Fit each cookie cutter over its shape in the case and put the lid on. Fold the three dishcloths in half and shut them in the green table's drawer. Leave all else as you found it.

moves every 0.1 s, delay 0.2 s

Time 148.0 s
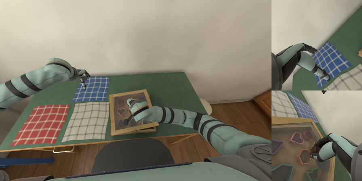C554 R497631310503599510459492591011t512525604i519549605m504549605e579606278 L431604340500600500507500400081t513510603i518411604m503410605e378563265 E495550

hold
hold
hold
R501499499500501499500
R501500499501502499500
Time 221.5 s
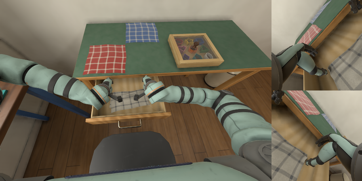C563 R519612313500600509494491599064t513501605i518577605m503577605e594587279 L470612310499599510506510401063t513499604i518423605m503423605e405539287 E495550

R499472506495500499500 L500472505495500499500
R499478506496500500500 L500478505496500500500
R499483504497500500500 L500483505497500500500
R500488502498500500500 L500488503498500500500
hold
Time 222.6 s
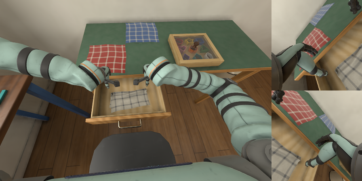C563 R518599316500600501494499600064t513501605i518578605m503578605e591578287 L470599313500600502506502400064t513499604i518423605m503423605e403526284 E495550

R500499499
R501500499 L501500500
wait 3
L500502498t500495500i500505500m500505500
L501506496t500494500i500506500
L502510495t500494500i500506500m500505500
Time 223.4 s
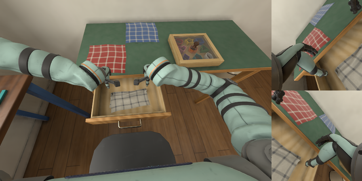C563 R519599316500600501494499600064t513501605i518578605m503578605e591579286 L470600313500600502506502400062t513498604i518424605m503424605e403526284 E495550

L503513495499499500500t500495500i500506500m500505500
L503517494t500495500i500505500m500505500
L504520493t500495500i500505500m500505500
L504520493t500495500i500505500m500505500
L503520493t500496500i500505500m500505500
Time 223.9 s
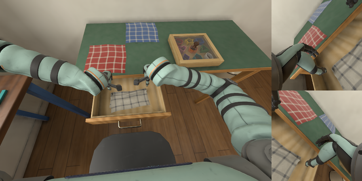C563 R519599316500600501494499600064t513501605i518578605m503578605e591579286 L471608310500600501506501400046t513491604i518432605m503431605e406533287 E495550

L503521492499500499500t500496500i500505500m500505500
L504520492t500496500i500505500m500505500
L503517494t500496500i500504500m500505500e506513503
L502514496t500496500i500504500m500505500
L501512498t500496500i500505500m500505500
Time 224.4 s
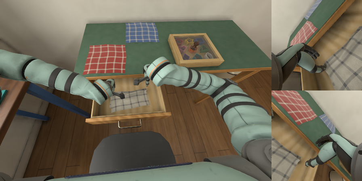C563 R519599316500600501494499600064t513501605i518578605m503578605e591579286 L473620307500600499507499400033t513484604i517440605m503439605e409542289 E495550

L501511497t500496500m500505500
L501511497t500496500i500505500m500505500
L500511498t500496500i500505500m500505500
L500511498t500496500i500505500m500505500
L501511498t500495500i500505500m500505500
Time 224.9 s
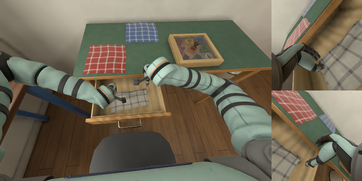C563 R519599316500600501494499600064t513501605i518578605m503578605e591579286 L474628306500600500507499400018t513478604i517448605m503448605e410548289 E495550

L501511498t500495500i500505500m500505500
L501511498t500495500i500505500m500505500
L501509497t500495500i500505500m500505500e504506501
L500507498t499495500i500505500m500505500
L500505499t499495500m500503500
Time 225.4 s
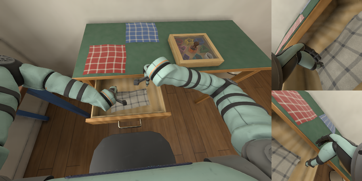C563 R519599316500600501494499600064t513501605i518578605m503578605e591579286 L474634305500600499507499400004t513471605i517455606m503455605e411553289 E495550

L500503499t500495500
L500501498t500495500i500505499m500504500
Lt500494500m500504500
L500499499t500493500
Li500501500
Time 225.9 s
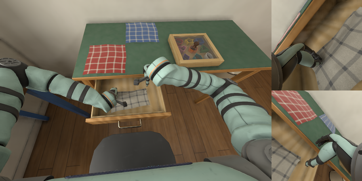C563 R519599316500600501494499600064t513501605i518578605m503578605e591579286 L474637305500600500506500400000t512467605i518459605m503460606e412555289 E495550

Lt501488496i499506498m501504498
Lt503477491i498515494m501508496
Lt504468484i497522489m501511493
Lt505468483i497522488m501511493
L500499499
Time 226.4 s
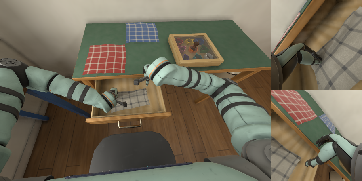C563 R519599316500600501494499600064t513501605i518578605m503578605e591579286 L474637305500600500506500400000t511462605i518459605m503462606e412555289 E495550

L500500499t505471484
hold
Li497518490
L500500499
hold
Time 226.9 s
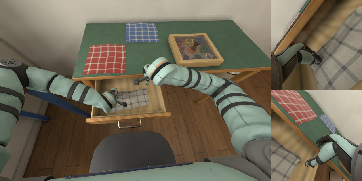C563 R519599316500600501494499600064t513501605i518578605m503578605e591579286 L474637305500600500506499400000t511460604i518462604m504461606e412555288 E495550

L500499499
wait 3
L500499500
L500499501
L500499503
L500499504
L500499503
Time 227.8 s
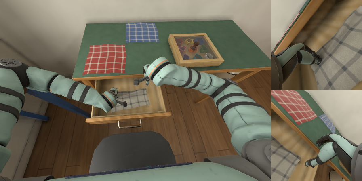C563 R519599316500600501494499600064t513501605i518578605m503578605e591579287 L474637306500600499506499400000t511460604i518461604m504462605e412555289 E495550

L499499503
L499499504
L500500504
L500500503
L500499503
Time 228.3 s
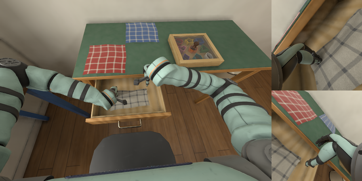C563 R519599316500600501494499600064t513501605i518578605m503578605e591579287 L474637308500600499506499400000t511460604i518461604m504462605e412555289 E495550

L499499504
L499500504
L500500503
L500499503
L500499504
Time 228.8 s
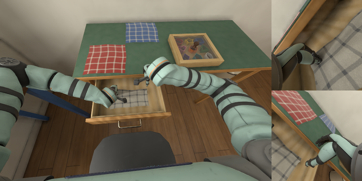C563 R519599316500600501494499600064t513501605i518578605m503578605e591579287 L474637311500600499506499400000t511460604i518461604m504462605e412554289 E495550

L499500504
L499500502
L500500501
hold
hold
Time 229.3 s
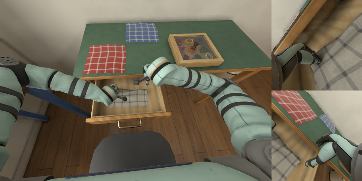C563 R519599316500600501494499600064t513501605i518578605m503578605e591579287 L474637312500600499506499400000t511460604i518461604m504462605e412554289 E495550

L500498499
L499496498
L499494497
L500492496
L499491494499500500500m501510494
R500498499 L498491492497500500500
